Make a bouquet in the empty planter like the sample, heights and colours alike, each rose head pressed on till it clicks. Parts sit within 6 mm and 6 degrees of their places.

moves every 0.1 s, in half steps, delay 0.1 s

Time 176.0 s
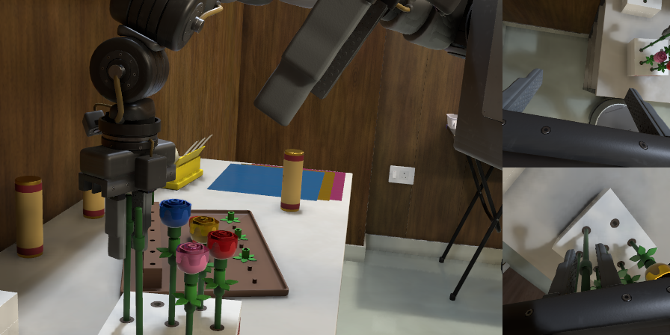C513 R467572432500600500558500581026e499483481 L506513347452587513527500596110e592448304

R500500500
hold
hold
R500472500
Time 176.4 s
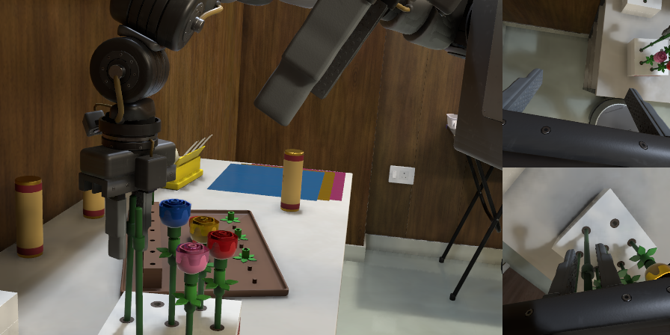C513 R467573432500600500558500581026e499483481 L506513347452587513527500596110e592448304

R500442500
R500414500
R502406502
R501416504e518442503
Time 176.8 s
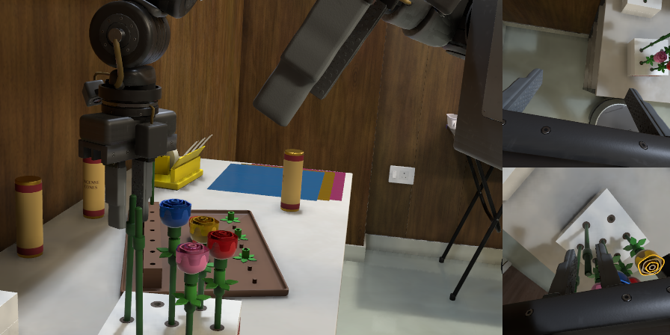C513 R467558432500600500558500582026e501473481 L506513347452587513527500596110e592448304

R499438514e514450511
R496466542e505458540
R492484576500500500504e495466572
R492498606
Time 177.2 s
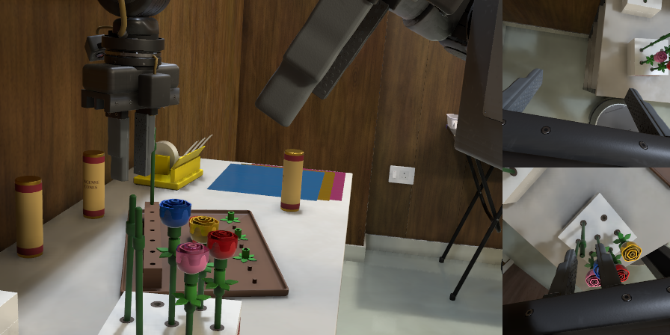C513 R466549439500600500558500582026e502465489 L507513346452587513527500596110e592448304

R492504619
R492508621
R492512619500500498500
R492514619
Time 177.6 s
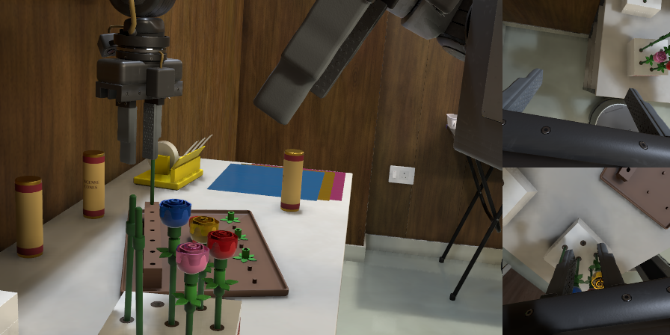C513 R465551463500600500558500582030e500463511 L506513347452587513527500596110e592448304

R492516621e508502601
R492518621e513502594
R492518621e517506593
R492518621e520510589
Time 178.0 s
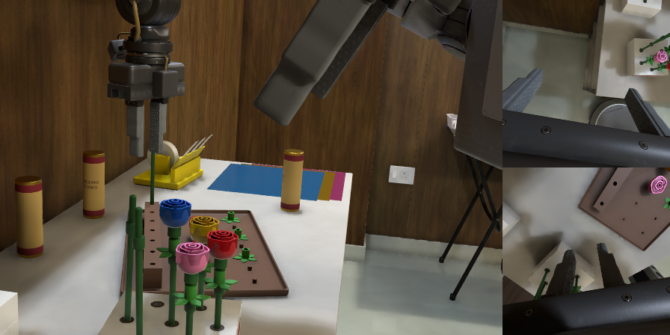C513 R464554488500600500558500582030e503464531 L507513347452587513527500596110e592448304

R492518619e521512583
R492520617e524514578
R492522617e524524578
R490522618e524532576
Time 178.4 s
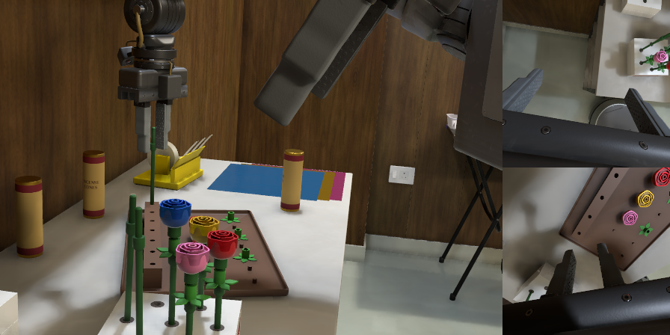C513 R462558512500600500558500582030e508468548 L507513347452587513527500596110e592448304

R492524619
R492526619
R492526619
R490526616e523534551
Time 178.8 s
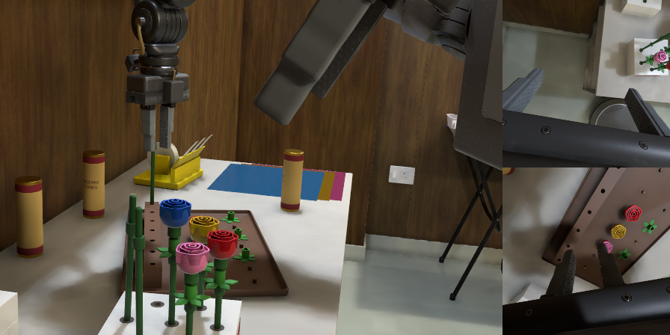C513 R461564536500600500558500582030e513474560 L506513347452587513527500596110e592448304

R490528616
R492532617
R493534613e515540531
R494534597e508538522
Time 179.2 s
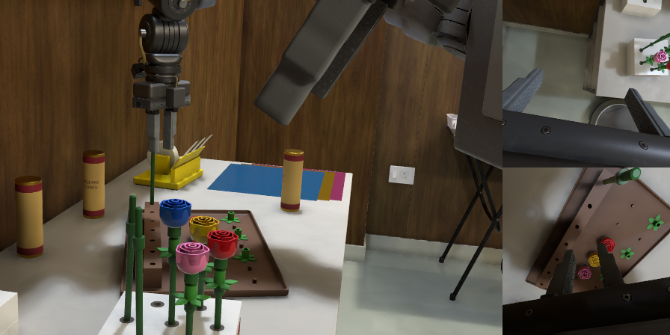C513 R460569556501600500558500582030e516479567 L506513347452587513527500596110e592448304

R494534576
R496532544
R498530520e501526506
R499518504e499522504
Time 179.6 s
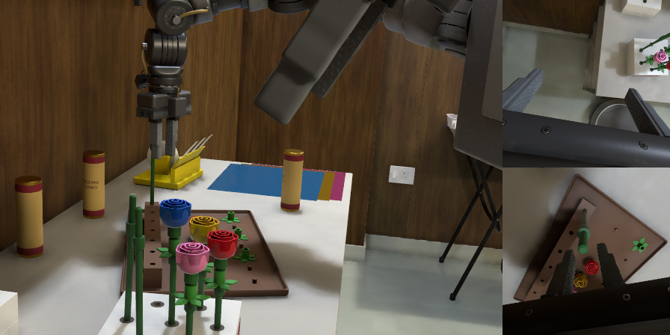C513 R459577570500600500558500582030e517487570 L506513347452587513527500596110e592448304

hold
hold
hold
R500500498
hold
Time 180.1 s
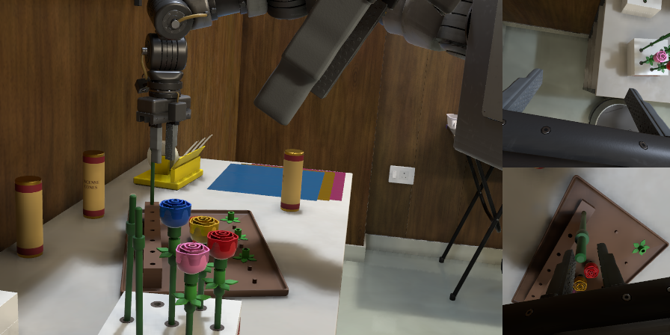C513 R459577570500600500558500581030e517488570 L506513347452587513527500596110e592448304

hold
R500500498
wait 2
R500500500
hold
R498502502
R485504514
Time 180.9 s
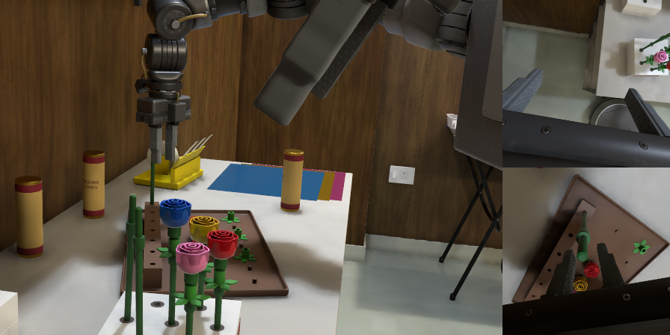C513 R459578570500600500558500581030e517488570 L506513347452587513527500596110e592448304

R473510525
R468510529
R474508522
R486502512
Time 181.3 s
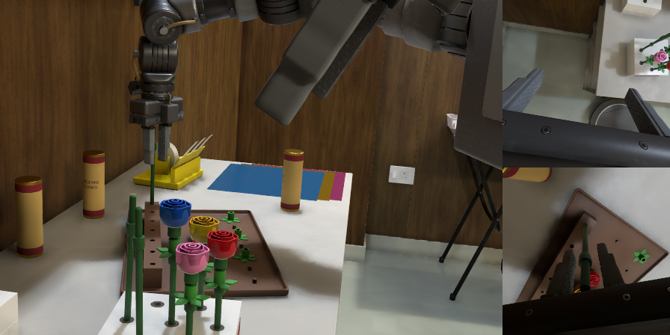C513 R453579575500600500558500582030e511491564 L506513347452587513526500596110e592448304

hold
hold
R500500500500500500470
hold
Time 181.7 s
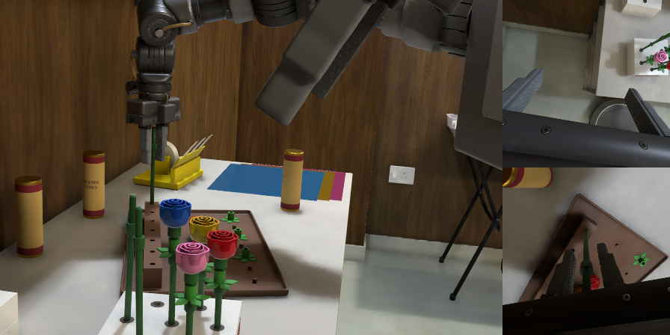C513 R453579575500600500558500581030e511492563 L507513347452587513527500596110e592448304

hold
hold
hold
hold
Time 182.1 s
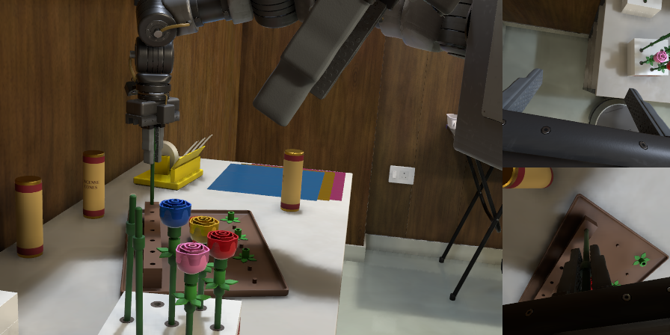C513 R453580575501600500558500582012e511492563 L506513347452587513527500596110e592448304

R502496500
R500476500
R500454500
R500444498
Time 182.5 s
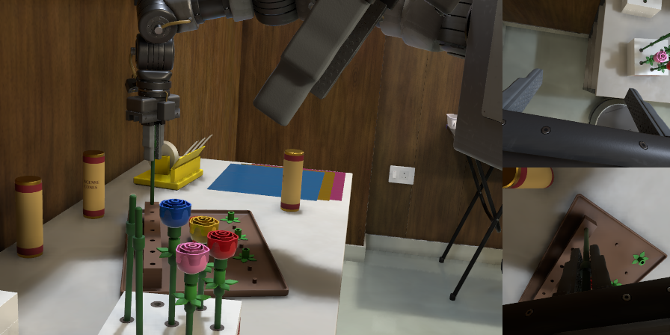C513 R453575575500600500558500581012e511489563 L506513347452587513527500596110e592448304

R504446491
R507454465
R512464437
R514470413
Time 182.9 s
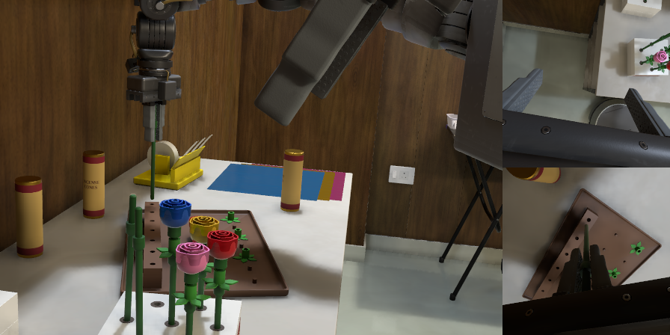C513 R453567571500600500558500582012e513485564 L507513347452587513527500596110e592448304

R517474399
R521476390e501478494
R521478388e499470486
R519482388e493466474
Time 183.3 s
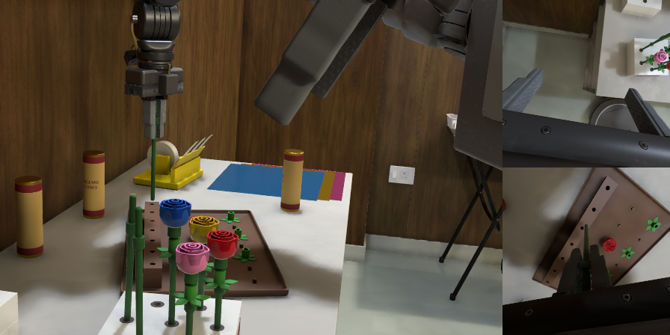C513 R457561548500600501558499582012e514478564 L506513347452587513526500596110e592448304

R519484388
R519484388
R519486388e481478458
R521488388e481470450
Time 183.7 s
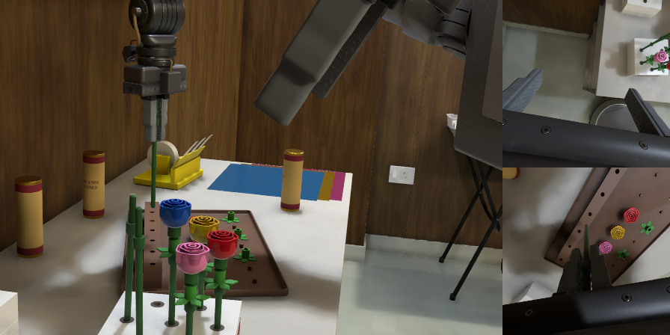C513 R461558525500600500558500581012e510473556 L506513347452587513526500596110e592448304

R521486390e480474445
R521488390e476484441
R519488388e475490436
R519490388e476490432
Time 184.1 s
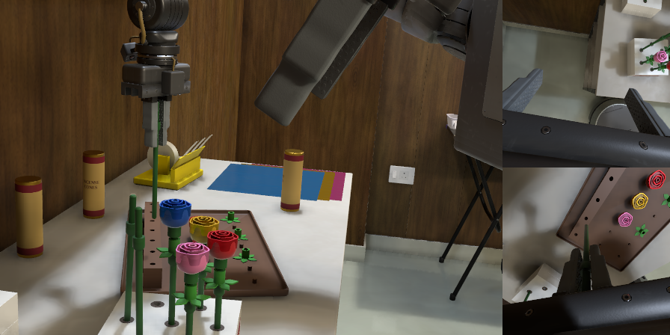C513 R464555502500600500558499581012e506469544 L507513347452587513526500596110e592448304

R519490386e480482423
R519492388e485474416
R519492390e488480414
R521494388e488490414
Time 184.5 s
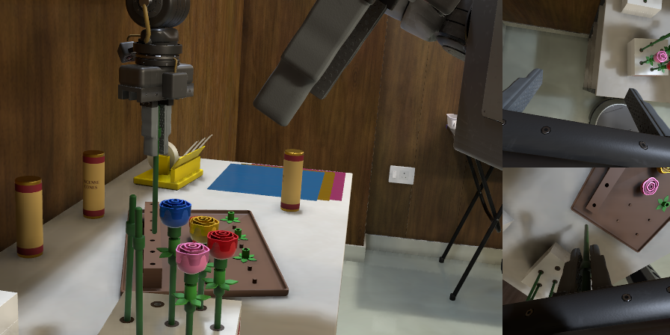C513 R468554479500600500558499582012e502465527 L506513347452587513526500596110e592448304

R519494388
R519496388
R519500388
R518504393
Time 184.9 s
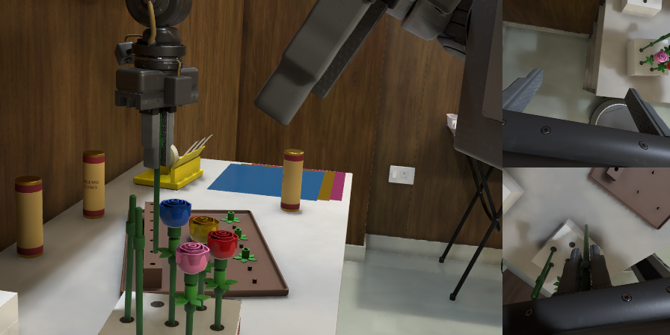C513 R471553457501600500558499581012e499466508 L506513347452587513526500596110e592448304

R518508402
R514514427
R509520453
R504528478
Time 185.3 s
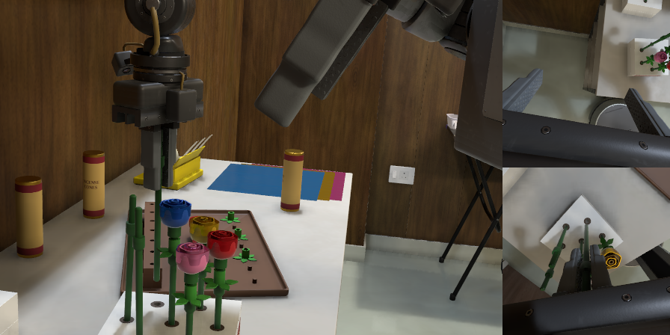C513 R474556441501600500558499582012e499469494 L507513347452587513526500596110e592448304

R501530494
R498520502
R500508502
hold
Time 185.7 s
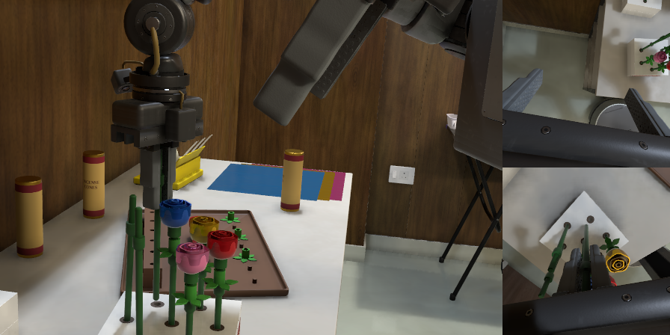C513 R474560440501600500558500581012e499472493 L506513347452587513527500596110e592448304

hold
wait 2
R500498502
R500498502
hold
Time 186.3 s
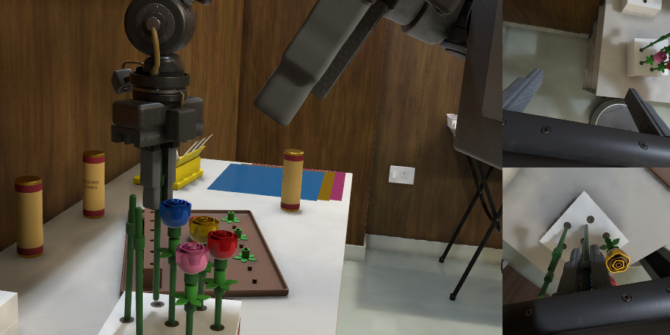C513 R474560440501600500558500582012e499472493 L506513347452587513527500596110e592448304

hold
R499500504
R500502508
R500504512
R500504512e500494510
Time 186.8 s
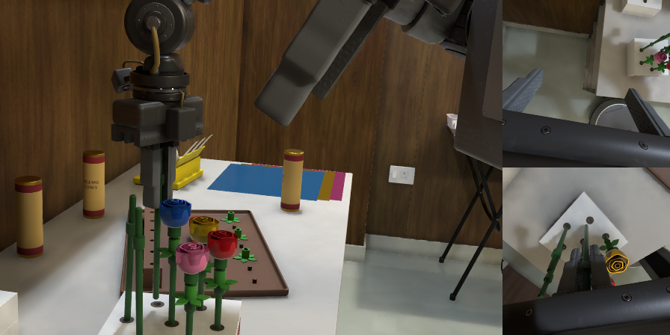C513 R474560441500600500558500582012e498472495 L506513347452587513527500596110e592448304

R500504510
R502506511
R502508509
R501510506
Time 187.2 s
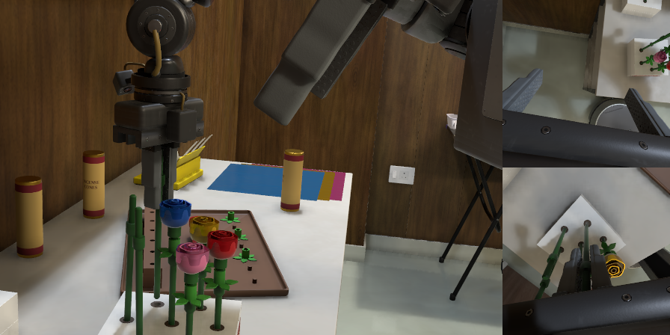C513 R474561443500600500558500582012e498471496 L507513347452587513527500596110e592448304

R500510502
R500512500
R500512500
R500512500
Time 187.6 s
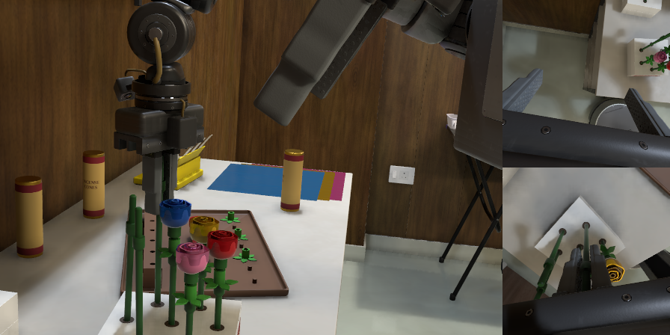C513 R474563444501600500558500582012e498472496 L506513347452587513527500596110e592448304

R500512500
R500512500
R502512500500500502500
R502512500
